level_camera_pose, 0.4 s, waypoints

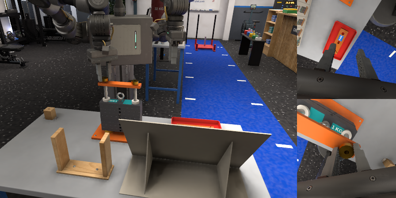R -180 309 831, 0 100 0, -84 0 -55, 28. L 103 238 866, 0 100 0, -10 0 100, 43. Base. Camera 591, 1 44 90, 100 -1 0
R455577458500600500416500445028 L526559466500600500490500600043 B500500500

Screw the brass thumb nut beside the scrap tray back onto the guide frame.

R455578458500600500498500400043
